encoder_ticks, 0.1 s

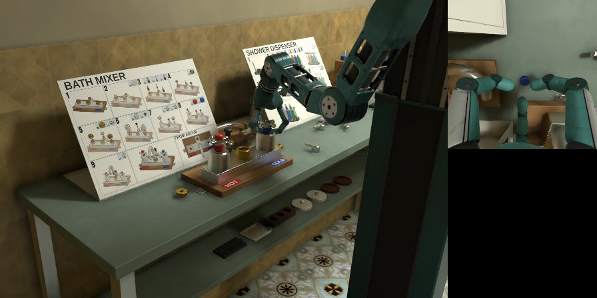R joints 106 20 88 -9 -69 -167, -63 -454 33, 0 0 -100, 48 88 0, 31, tips 0 -24 136, 20 12 137, -20 12 136. Torso joints 715. Base. Camera 985 364 526, -67 -64 -38, -69 72 1
3249,2271,3049,1946,1266,152,31,0,-24,136,20,12,137,-20,12,136,715,0,0,2048

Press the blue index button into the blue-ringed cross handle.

3250,2266,3027,1941,1295,157,31,0,-25,136,20,12,136,-21,12,136,715,0,0,2048
